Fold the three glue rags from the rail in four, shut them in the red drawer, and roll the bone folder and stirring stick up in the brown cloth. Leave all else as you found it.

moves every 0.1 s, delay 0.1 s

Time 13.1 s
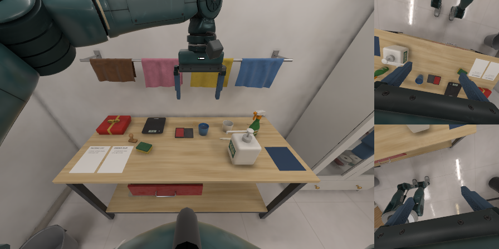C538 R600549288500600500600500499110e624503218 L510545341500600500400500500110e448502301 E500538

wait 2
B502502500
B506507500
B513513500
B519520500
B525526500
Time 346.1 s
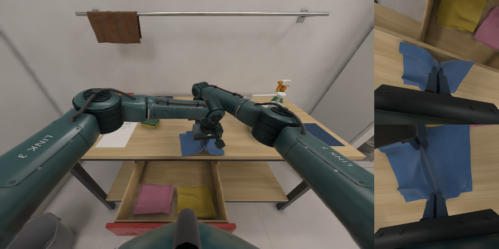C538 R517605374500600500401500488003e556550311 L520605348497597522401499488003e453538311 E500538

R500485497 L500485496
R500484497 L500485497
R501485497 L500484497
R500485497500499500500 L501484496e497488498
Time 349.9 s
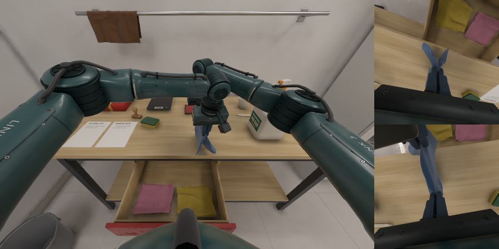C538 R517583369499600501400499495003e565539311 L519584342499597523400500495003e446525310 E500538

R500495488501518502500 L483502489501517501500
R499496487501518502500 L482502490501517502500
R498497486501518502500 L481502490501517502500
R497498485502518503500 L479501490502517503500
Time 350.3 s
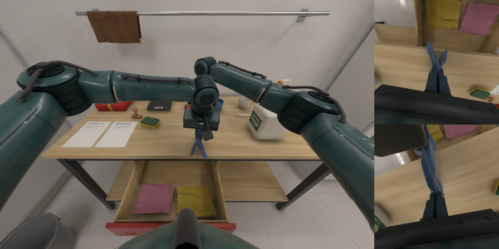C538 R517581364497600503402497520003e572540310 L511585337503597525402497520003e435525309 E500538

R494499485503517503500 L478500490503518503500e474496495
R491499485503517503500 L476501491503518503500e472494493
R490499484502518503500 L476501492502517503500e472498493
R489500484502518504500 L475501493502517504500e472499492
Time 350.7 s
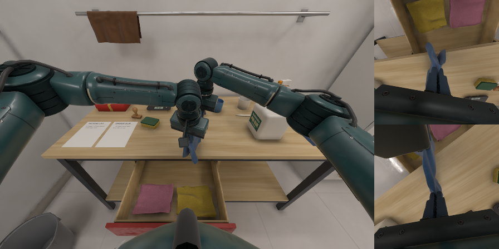C538 R514581357495599509410491543003e576542309 L502586334506596528410492544003e424524307 E500538

R488500484503517504500 L475501493503517504500
R487500483503517504500 L474501493503517504500
R485501482503517504500 L473501494503517504500
R484502483503517505500e501499500 L472501495503517505500
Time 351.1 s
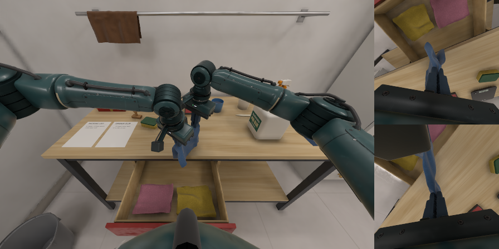C538 R509581350492599515424484564003e578543309 L491586331508595531425486564003e412524303 E500538

R483503483503517505500e498500500 L472502495504517505500
R483502483503517505500 L471502495504517505500
R481503482503517505500 L471502496503516505500
R480504482504517505500 L471502497503516505500e474500481
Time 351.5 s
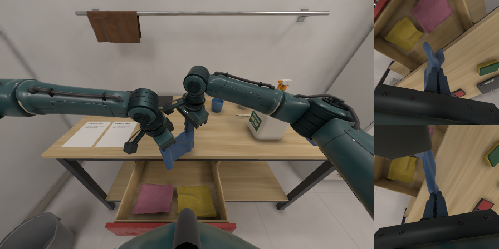C538 R501582343490597522443476579003e577543309 L479586329509594534444477579003e400525296 E500538

R479506482504516505500 L472504497504516506500
R478508482504516506500 L471505497505516506500
R478510483504516506500 L471506497504515506500
R478511483504515506500 L473507498504515505500
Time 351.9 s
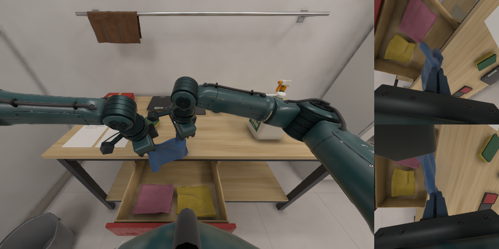C538 R492585336489595531465467588003e571546310 L467589327510592538466468588003e389527287 E500538

R479512485504514505500 L476509498504514505500
R481514487504512505500 L478511498504512505500
R482516489504510505500 L480513498504510505500
R483519490504508504500 L481516498504508504500
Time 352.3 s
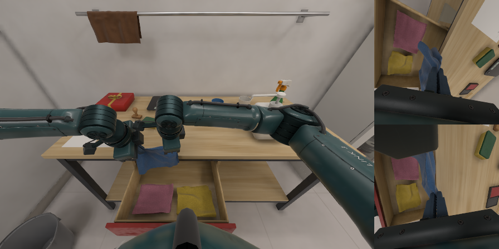C538 R484591330488591539485460590003e564550311 L457592327511591541485461591003e381531278 E500538

R484523491504507503500 L483520498504507503500
R486525492504507503500 L485522498504507503500
R489521495503506503500 L489520499503506503500
R493515497502504503500 L493515499502504502500
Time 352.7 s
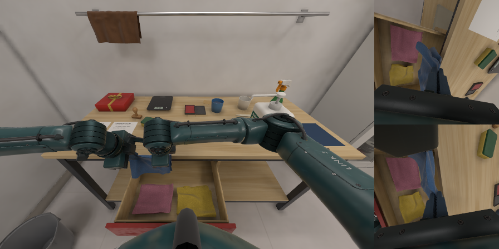C538 R478600327489589545496454589004e557556310 L451601326511589545497455589003e377536273 E500538

R496509498 L496508500
L499503500501500501500
R500500500
L500500500500500500500
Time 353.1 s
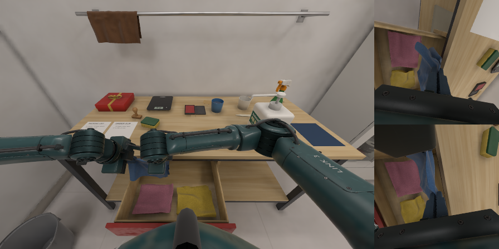C538 R476604326488588547499453588004e557558310 L450604326511588546500454589003e377537272 E500538

hold
hold
R500500500500501500500
hold
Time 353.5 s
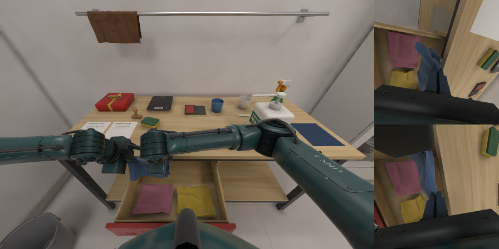C538 R476604326488588546499453588004e557558310 L449604326511588546500454589003e376537272 E500538

hold
L500499501
hold
hold
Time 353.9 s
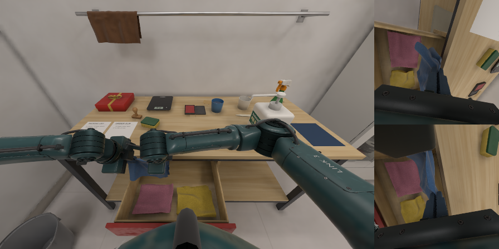C538 R476604326488588546500453588004e557558310 L449603326511588546500454589003e376537272 E500538

hold
hold
R500506501502500500500 L499506501502500500500e500501500
R499513503504500500500 L498513503504500500500e499503500
R499520505505500500500 L498521505506501500500
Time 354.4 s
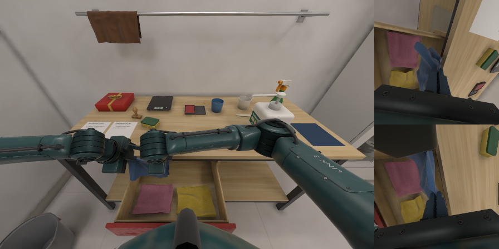C538 R476605327488587548500452588004e556559309 L449605327511587548499452588003e376537272 E500538

R498524506507500500500 L498526506507501500500
R499526507507500500500 L498527507507500501500
R499525508506500500500 L499525508507500500500
R500523510506500500500 L500523509506500500500
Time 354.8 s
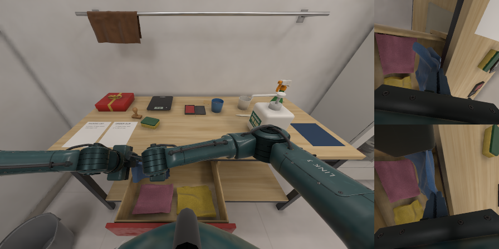C538 R476615329489582556500444583004e555564308 L449615329511582556500444583003e377544274 E500538

R500522511506500500500 L500522510505500500500
R500520511505500500500e498506498 L500520511505500500500
R500520510505500500500 L500520510505500500500
R500519507 L499519507504500500500
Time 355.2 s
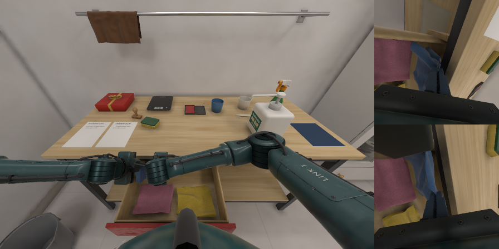C538 R475624334489578562499438578004e554568307 L449624334511578562500438579003e379550277 E500538

R500519505502500500500 L500518505
R500517503 L500517503501500500500e505507506
R500517501 L499517502
R500516497497500500500 L500517497498500500500
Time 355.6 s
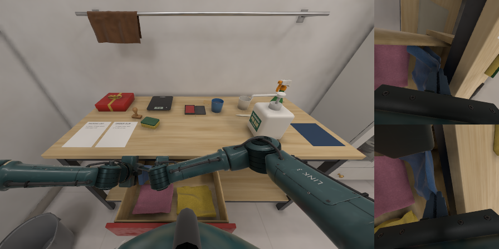C538 R475632336489576564499436577004e553571305 L449632336511576564500436577003e381553279 E500538

R500515493494500500500 L500516492494500500500
R500515488493500500500 L500515488492500500500
R500514486492500500500 L500514486492500500500
R500513484491500500500 L500514484491500500500
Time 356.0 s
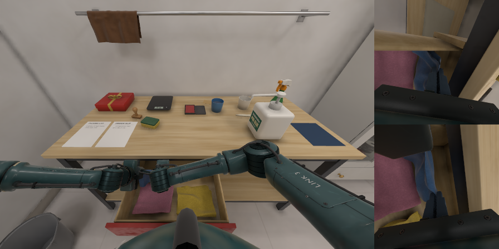C538 R475638332489581558499442581004e553574304 L449638332511581557500442582003e382554280 E500538

R500513484490500500500 L500513484490500500500
R501513484490500500500e501503498 L500512484490500500500
R501512484490500500500e501503498 L500512484490500500500
R500511483490500500500e501504498 L500511483490500500500
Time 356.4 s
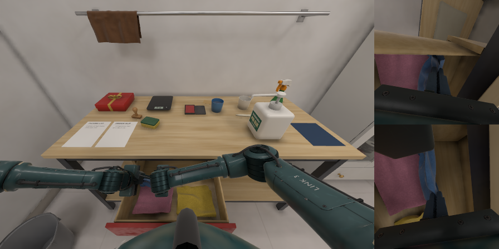C538 R476644326489588546500454589004e554576303 L449644326512588546500454589003e383554281 E500538

R500512483490500500500 L500511483490500500500
R500511483490500500500 L500511483490500500500
R500511483490500500500 L500512483490500500500e500505499
R500510483491500500500 L500511483491500500500
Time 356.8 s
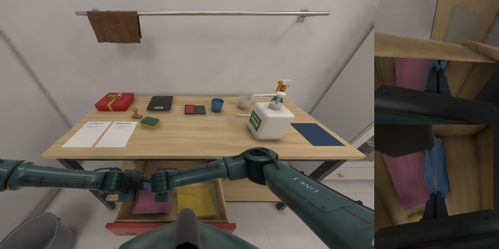C538 R475649319489594533499467594003e554579302 L449649319512594533500467594003e384555282 E500538

R500510484491500500500 L499511483491500500500
R501510484491500500500 L500509484491500500500
R501509484492500500500 L500508485492500500500
R500507485493500500500 L500507485493500500500
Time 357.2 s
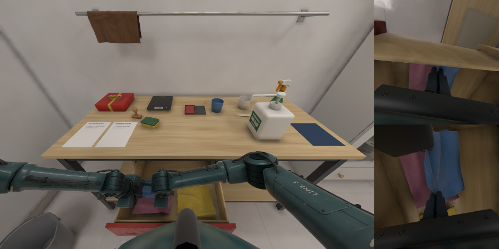C538 R476653312489597521500479598003e554582300 L449653312512597521500479598003e384556282 E500538

R500506485493500500500 L500507485493500500500
R500506486493500500500 L500506486493500501500
R500505488494500500500 L500505487494500500500e500505498
R500503490495500500500 L500504490495500500500e498506496
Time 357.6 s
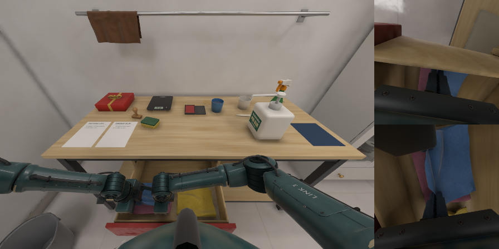C538 R476656306489599511500489599003e554584299 L449656306511599511500489599003e385557282 E500538

R500502493497500500500 L499502493496500500500e498505496
R501501496498500500500 L500501497
hold
hold
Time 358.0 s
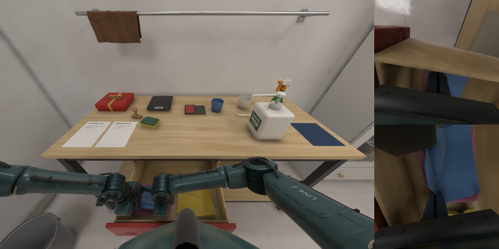C538 R476656303489599507500493600003e554584299 L449656303512599507500493600003e384558281 E500538

hold
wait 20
R500500500500500500521 L500500499500500500521
hold
L500499500
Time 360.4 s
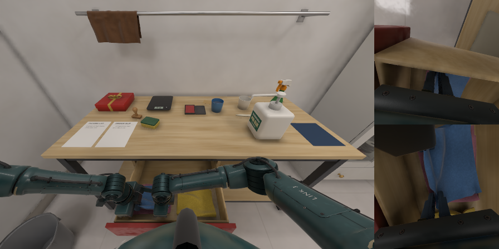C538 R476656303489599507500493600018e554584299 L449656303512599507500493600019e384558281 E500538

hold
R500499500
L500499500
R500498500 L500498500
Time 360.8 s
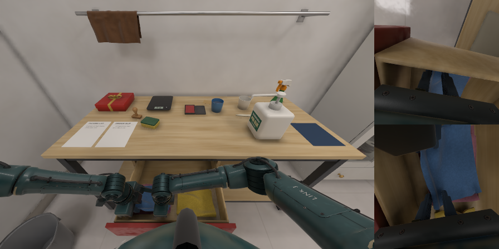C538 R476656303489599507500493600024e555584299 L449656303511599507500493600024e384558281 E500538

R500498500 L500498500
R500497500 L500498500
R500497499 L500498499
R500497497 L500497497
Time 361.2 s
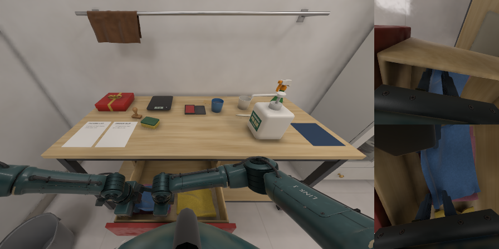C538 R476655303489599507500493600024e555584299 L449655303511599507500493600024e384558281 E500538

R500497494 L500497494
R500497491 L500497491
R500497490 L500497490
R500497490 L500496490
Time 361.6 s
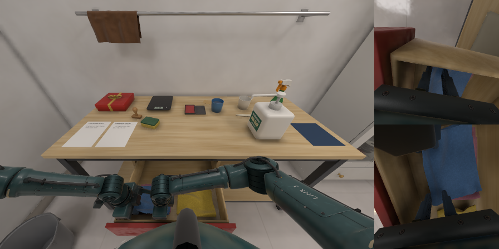C538 R476654300489599507500493600024e555584299 L449654300511599507500493600024e383557279 E500538

R500496493 L500495492
R500493496 L500493496
R500487501e500491505 L500488501
R500482505 L500482505
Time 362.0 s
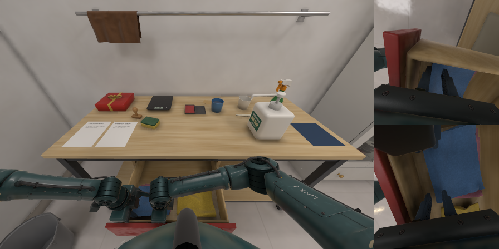C538 R476650298489599507500493600024e555583300 L449651298511599507500493600024e381556278 E500538

R500476508 L500476509
R500473510 L500473510
R500472511 L501472511
R501473510501500499500 L500473511501500501500
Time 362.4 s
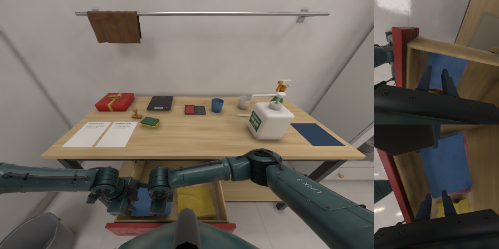C538 R476640302488599507500493600024e556578303 L449640302511599507500493600024e379551276 E500538

R503475511502500498500 L499475511503500501500
R507476510504500498500 L497476511505499501500
R512477510504500498500 L494477511506499502500
R517477510505500498500 L492477512507500503500
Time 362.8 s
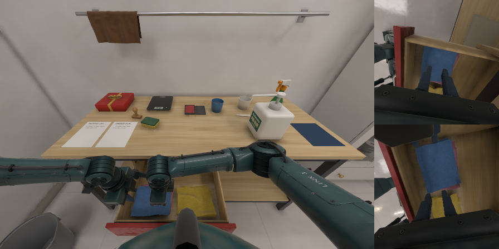C538 R478629306491599512500488599024e558572305 L447630306509599513499487599024e378547274 E500538

R522478511504501498500 L490477512507500502500e495488491
R526478510504501498500 L487477512507499502500
R531478511505501498500 L486478511506499502500
R535479511505500497500e530480503 L484478512506500502500
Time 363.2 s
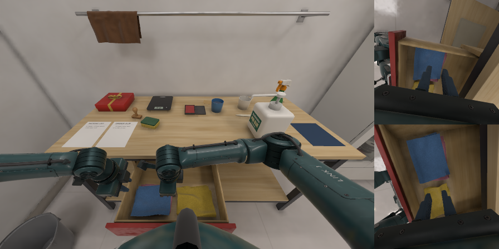C538 R489620310494598518500482598024e567566307 L442620311506597523499477597024e374542269 E500538

R538479511504500497500e534481500 L482478512506500502500
R542479510504500498500e538482496 L480478512507499502500
R546478511505501498500 L479478513507499503500
R549479511505501497500 L478478513506499503500
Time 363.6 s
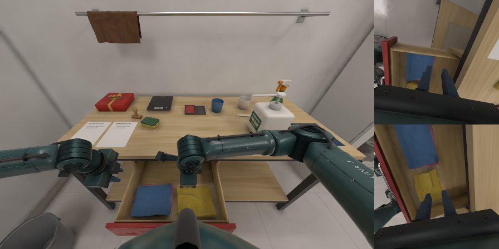C538 R506611315497597525500475597024e583558306 L434611316503595532500468595024e371540260 E500538

R551479511504500497500 L476479513506499502500
R549482510504500498500 L477481512506500502500
R540485508503501498500 L482485509505500502500
R527491506502501498500 L488490506
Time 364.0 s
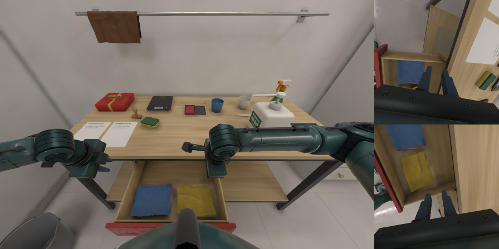C538 R526603318499595530500470595024e601552298 L425603321500592540500460592024e368540252 E500538

R512496503
L498499501
hold
hold
R497506492498500500493
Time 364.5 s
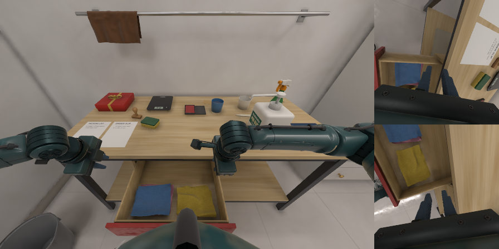C538 R529602319501595531500469595024e603551296 L424602322500592540500460592024e368540251 E500538

R493514483496500500500
R489522474494500500493
R487526468493500500493
R487527465492500501495
